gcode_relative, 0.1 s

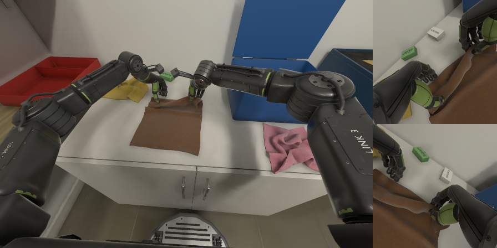R 643 7 52, 0 15 -99, 100 0 0, 2, tips 18 41 122, 23 58 125, 4 58 126, -13 52 121, -27 54 109. L 646 154 53, -15 -12 -98, -95 31 10, 49, tips 15 -15 125, 21 -79 125, 4 -79 125, -12 -79 122, -28 -82 110. Base. Head 3 49. Camera 102 5 484, 66 3 -75, 5 -100 0

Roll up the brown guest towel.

T1 G91 G1 X0.2 Y-0.2 Z0.9 A0.0 B-0.2 C0.0 S0.0
T2 G91 G1 X0.0 Y0.0 Z0.0 A0.0 B0.0 C0.2 S49.7
